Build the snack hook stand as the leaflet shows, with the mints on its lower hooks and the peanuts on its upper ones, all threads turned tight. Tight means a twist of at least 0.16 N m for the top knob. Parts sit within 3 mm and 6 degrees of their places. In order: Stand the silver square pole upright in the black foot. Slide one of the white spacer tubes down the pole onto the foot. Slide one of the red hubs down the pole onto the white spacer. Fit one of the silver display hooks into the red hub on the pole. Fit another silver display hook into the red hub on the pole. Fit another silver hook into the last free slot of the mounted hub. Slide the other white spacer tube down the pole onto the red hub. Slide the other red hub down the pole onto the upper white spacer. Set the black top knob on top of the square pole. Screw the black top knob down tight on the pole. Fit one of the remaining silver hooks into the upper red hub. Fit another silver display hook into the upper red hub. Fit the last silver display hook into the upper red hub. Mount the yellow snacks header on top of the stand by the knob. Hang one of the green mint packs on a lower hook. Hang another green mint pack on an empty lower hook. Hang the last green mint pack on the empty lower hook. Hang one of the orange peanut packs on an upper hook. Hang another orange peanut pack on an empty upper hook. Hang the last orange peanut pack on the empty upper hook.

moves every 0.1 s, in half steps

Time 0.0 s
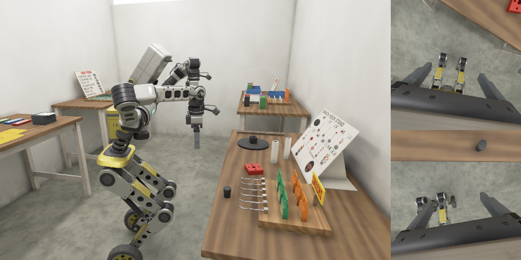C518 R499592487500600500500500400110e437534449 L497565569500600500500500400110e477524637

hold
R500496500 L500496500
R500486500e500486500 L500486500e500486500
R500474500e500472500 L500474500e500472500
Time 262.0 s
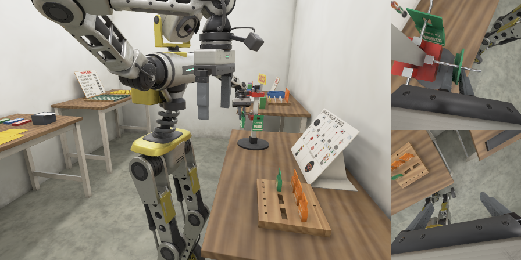C518 R508531376500600500453500412110e436472373 L572597601500586449400500501015e514513605

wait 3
L500502500
L501506501501502501500
hold
L500502500500500500520
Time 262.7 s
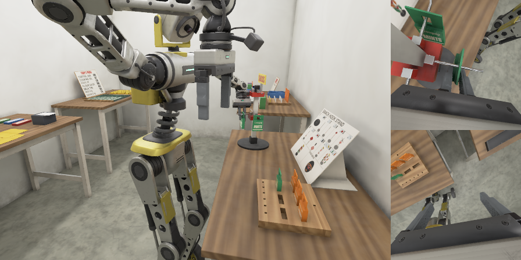C518 R508531376500600500453500412110e436472373 L572598601499586450400499501015e515513605

hold
hold
hold
L501498501
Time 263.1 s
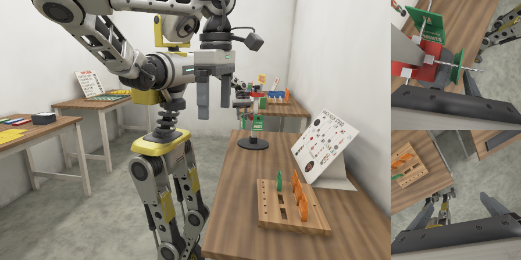C518 R508531376500600500453500412110e436472373 L572598601499586449400500501035e515513605

L499488507
L500474514
L500460523
L498450528
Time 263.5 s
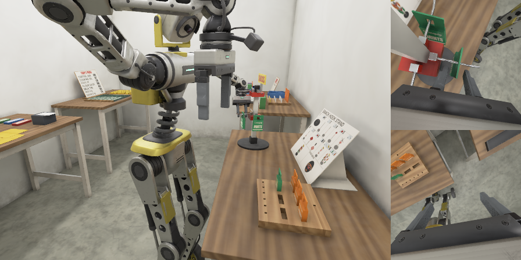C518 R508531376500600500453500412110e436472373 L572592604499586450400500501035e514512605

L482442527500504500500
L465436522500506500500
L448432513500508500500
L435428509500512500500
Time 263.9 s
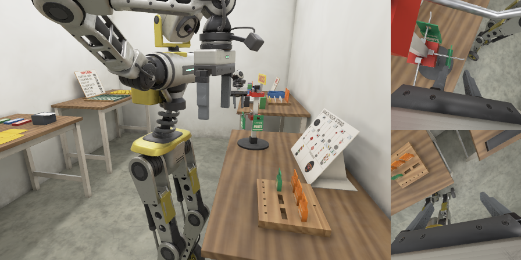C518 R508531376500600500453500412110e436472373 L565579609497587450400500505035e506507605

L432424504500514500500
L435420498500514500500
L440418490503514500500
L447416480503514500500
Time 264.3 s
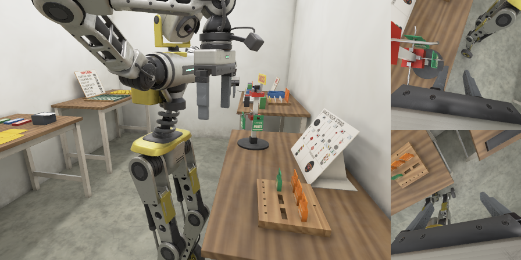C518 R508531376500600500453500412110e436472373 L551561608493587452401500515035e492500603

L461418465506518500500
L475424451506522500500e469458481
L495442431506528500500
L513464418504532499500
